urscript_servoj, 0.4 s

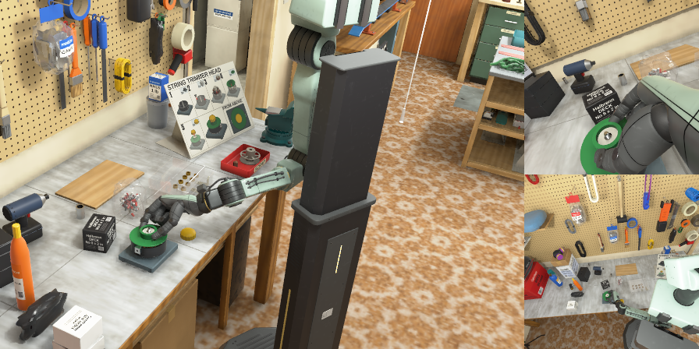R joints -100 -13 111 -49 -57 125, 127 492 91, -11 81 -58, 99 12 -1, 26, tips 20 25 149, 20 86 150, 8 54 76, -14 52 68. Torso joints 840. Base. Camera -1136 1157 1128, 66 -56 -50, -60 -80 10
servoj([-1.7428, -0.2344, 1.9447, -0.8479, -0.9900, 2.1783])
rq_move(197)
set_thumb([0.020, 0.025, 0.149])
set_index([0.020, 0.086, 0.150])
set_middle([0.008, 0.054, 0.076])
set_ring([-0.014, 0.052, 0.068])
set_torso([0.840])
set_base([0.000, 0.000, 0.0000])

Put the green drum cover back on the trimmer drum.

servoj([-1.7389, -0.2341, 1.9193, -0.8573, -0.9715, 2.1974])
rq_move(230)
set_thumb([0.021, 0.044, 0.145])
set_index([0.022, 0.069, 0.146])
set_base([0.000, 0.000, -0.0003])
